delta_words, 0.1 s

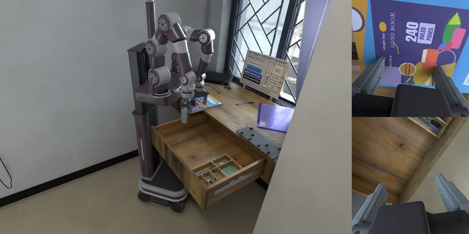R 59 631 1006, 1 100 -1, -33 0 -94, 94. L 170 790 1425, 1 100 0, 93 -1 37, 94. Base. Camera 1696, 0 54 84, 100 1 0

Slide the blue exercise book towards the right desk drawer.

R right 0 L left 12 down 4 tipleft 1 open 1 B500500500
